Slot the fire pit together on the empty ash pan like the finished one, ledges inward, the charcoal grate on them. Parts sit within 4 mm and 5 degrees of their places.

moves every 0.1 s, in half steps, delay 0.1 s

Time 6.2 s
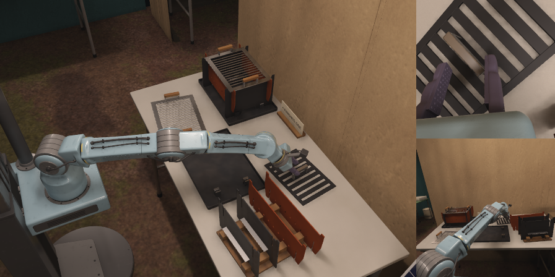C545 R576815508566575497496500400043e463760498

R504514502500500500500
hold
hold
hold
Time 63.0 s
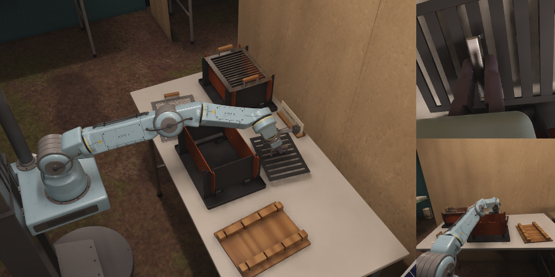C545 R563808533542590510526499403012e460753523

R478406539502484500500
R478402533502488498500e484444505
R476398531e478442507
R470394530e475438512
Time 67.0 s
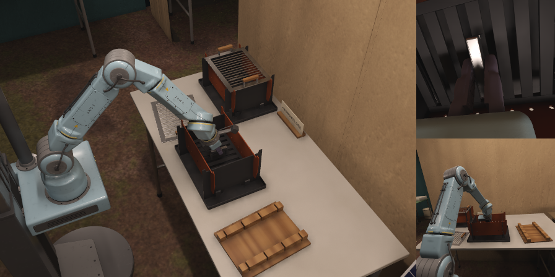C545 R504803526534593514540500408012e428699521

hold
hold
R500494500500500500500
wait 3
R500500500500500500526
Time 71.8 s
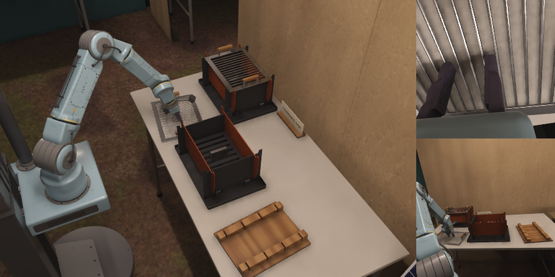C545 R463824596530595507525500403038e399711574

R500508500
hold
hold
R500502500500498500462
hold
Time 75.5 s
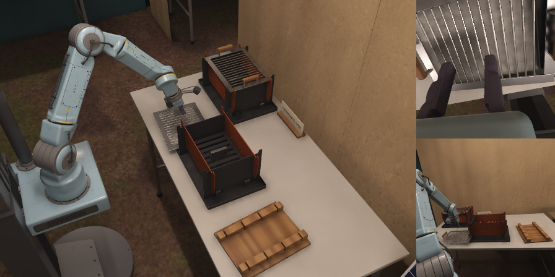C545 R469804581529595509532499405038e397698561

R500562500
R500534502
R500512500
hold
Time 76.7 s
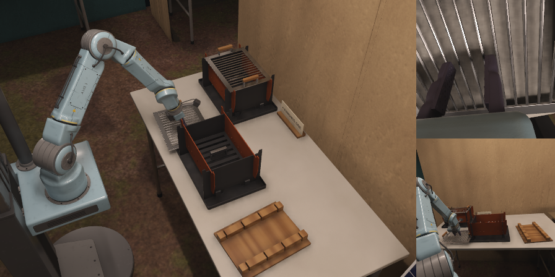C545 R469820581532595503533492406038e403708568

R500512500
R502510500
hold
R500502500
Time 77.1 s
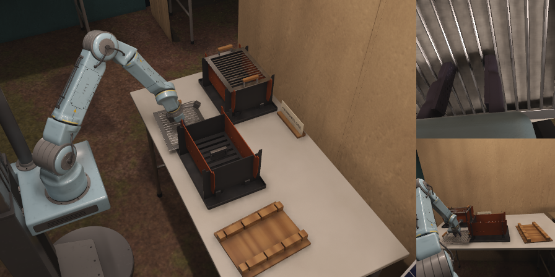C545 R469822581532595503533492406038e404709569

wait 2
R498500500498500500462
hold
R500500500
hold
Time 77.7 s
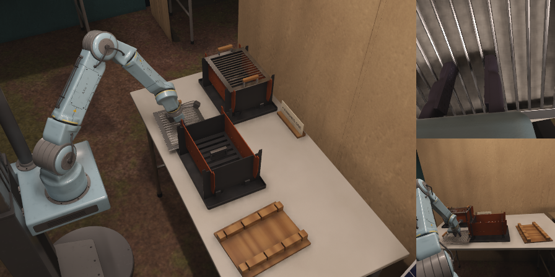C545 R469822581532595502533491406036e403709570

R500498502
R497492512502500500500
R489486525504500500500e488490499
R482476539508500502500
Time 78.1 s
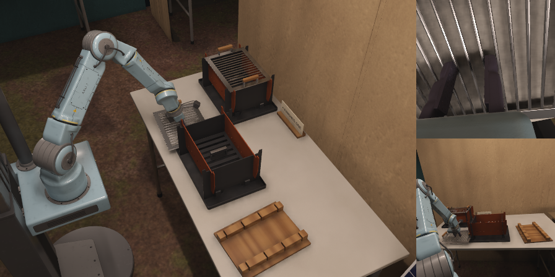C545 R469822582532595503533492406036e403709570

R481464547510498503500
R482440541510498503500
R488418527
R491404515504500502500
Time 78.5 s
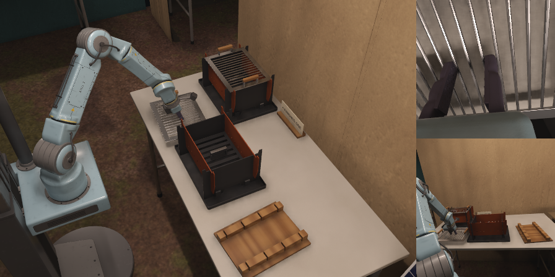C545 R465815590530595508534497406036e398705569

R496400506
R506392496
R513396483
R524400465500498498500
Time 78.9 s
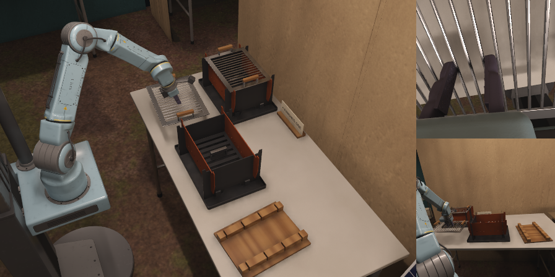C545 R464794592529595509534499406036e388697564

R535412444
R548424427502498500500e520468439
R553444417502498500500e532476440
R555462413500498500500e535484450
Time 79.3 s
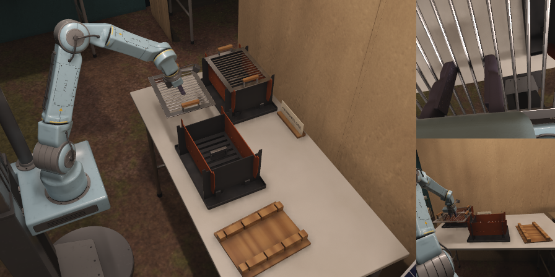C545 R472776581530595510535499406036e388689553

R557472408500498500500
R556484404502498500500
R556492404502498500500
R556500402
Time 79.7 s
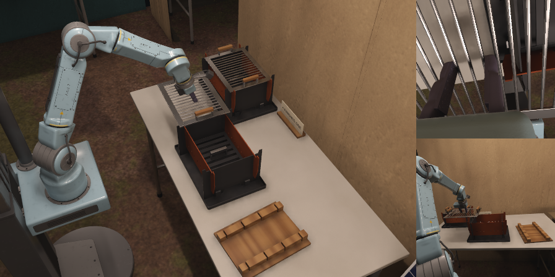C545 R484770561529595511537499407036e396687543

R557508406500498500500
R556514404
R553518407500498498500
R547524413
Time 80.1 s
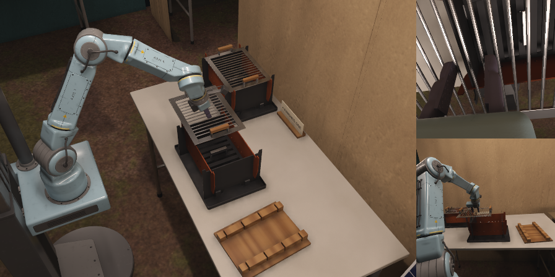C545 R496772541529595511539499408036e408689536

R540528426
R529528444
R514520469
R503508488
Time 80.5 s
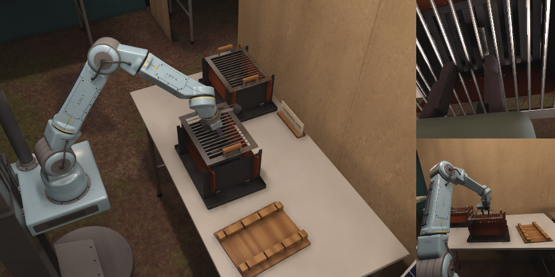C545 R505779524529595511540499408036e418693530

hold
R498494500
hold
R498498500502498502500
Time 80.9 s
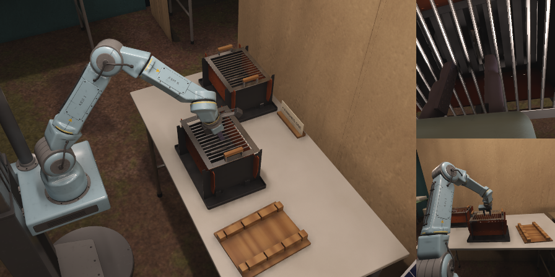C545 R506781523529595511540498408036e419694529

R496506502
R496514504500500504500
R496518502
R498518500
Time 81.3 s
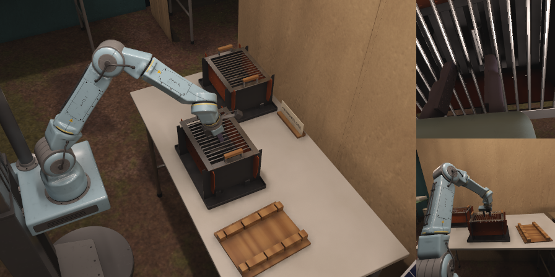C545 R505784523527596511540499408036e420695530

R498514498
R498510500
hold
hold
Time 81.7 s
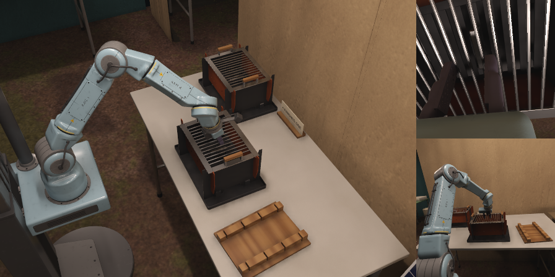C545 R505787523527596511540499409036e422696530

R500502500500500500510
R500502500500500500503
R498500500
R498486500
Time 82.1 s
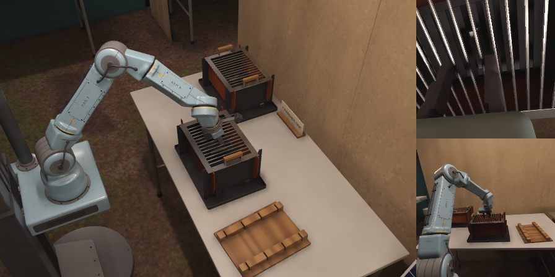C545 R505787523528595511540499408038e422696530

R500478500
R500470502
R498460500
R492444498502500496500
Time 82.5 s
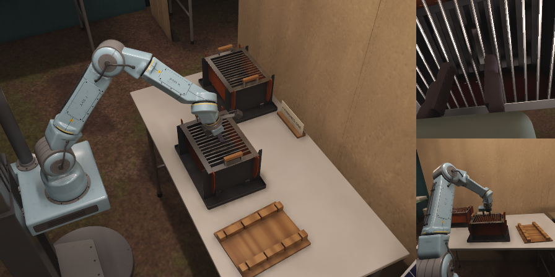C545 R505782523527596511540499409039e420695530

R484432497502500492500
R466424496503500484500
R454422495503500478500
R451430491503500476500
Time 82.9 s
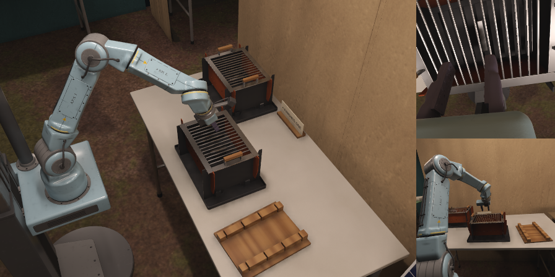C545 R498764522538591513540496409039e405684525

R461442492503500480500
R472456496503500486500
R482472497502500492500
R492488498
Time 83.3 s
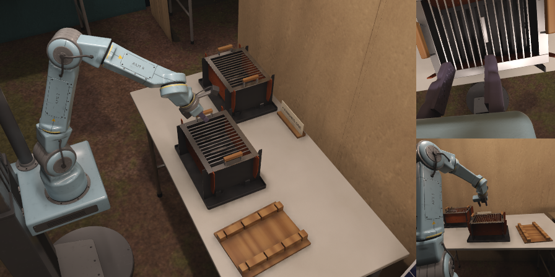C545 R492755521548586515540494408039e394679520

hold
R500500500500500500500
R500500500
hold
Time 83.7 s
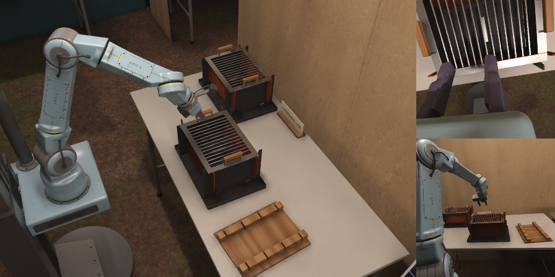C545 R491754521549586515540493409039e392678519

hold
hold
hold
hold
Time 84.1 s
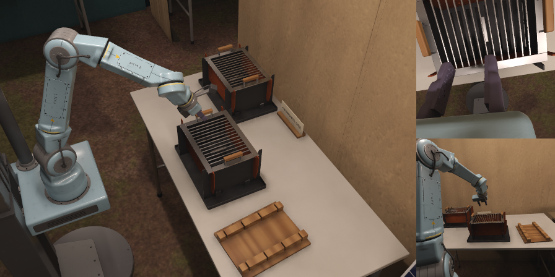C545 R491754521549586515540493409039e392678519

hold
hold
hold
hold
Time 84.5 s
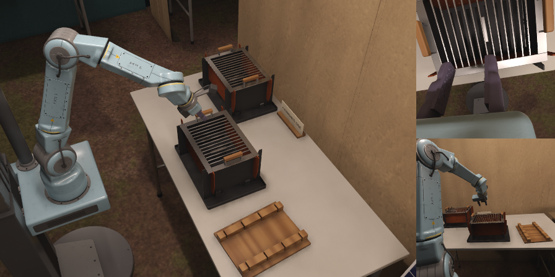C545 R491754521549586515540493409039e392678519

done
